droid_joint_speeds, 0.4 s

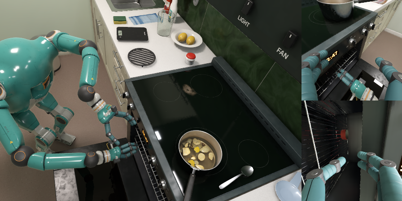R joints 82 46 -47 65 127 -17 -68, 781 -83 730, 67 70 -23, 14 18 97, 25, tips 0 -22 146, 12 20 147, -12 20 147. L joints 145 20 -96 56 66 -60 162, 747 -135 959, 82 -10 -56, -13 -99 -1, 104, tips 0 61 146, 12 -60 147, -12 -60 147. Torso joints 283. Camera 975 -590 1764, -18 63 -75, 92 38 10

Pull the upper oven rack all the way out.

[-0.15, -0.16, 0.49, 0.06, -0.77, -0.20, 0.40, 0.80, 0.000, 0.000, 0.000, 0.000, 0.000, 0.000, 0.000, 0.000, 0.000, -0.31, 0.01, 0.73, 0.09, -0.63, -0.38, -0.17, 0.17, 0.000, 0.000, 0.000, 0.000, 0.000, 0.000, 0.000, 0.000, 0.000, -0.080]
